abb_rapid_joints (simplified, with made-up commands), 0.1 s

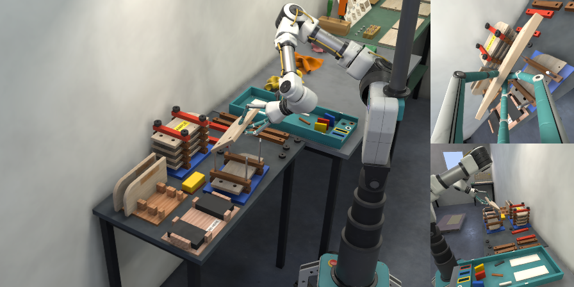R joints 118 16 -106 126 -118 97 123, 509 -30 266, 76 -19 -62, -60 15 -79, 8, tips 0 -13 195, 4 8 195, -3 9 195. Torso joints 361. Base. Camera 214 1745 1437, 18 -80 -57, -98 -22 0
MoveAbsJ [117.8,16.0,-106.0,126.0,-118.5,97.2,123.4], v10, fine, tool0;
g_MoveTo 8.3;
Set_thumb [0.0,-13.3,194.5];
Set_index [3.8,8.5,195.0];
Set_middle [-2.7,8.6,194.8];
Set_torso [361.4];
Set_base [0.0,0.0,0.0];

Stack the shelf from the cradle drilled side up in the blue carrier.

MoveAbsJ [115.4,13.3,-108.1,127.9,-123.0,99.7,129.1], v150, fine, tool0;
g_MoveTo 48.2;
Set_thumb [0.0,19.3,180.1];
Set_index [-30.8,-18.1,171.0];
Set_middle [31.3,-18.0,170.8];
Set_base [0.0,0.1,0.0];
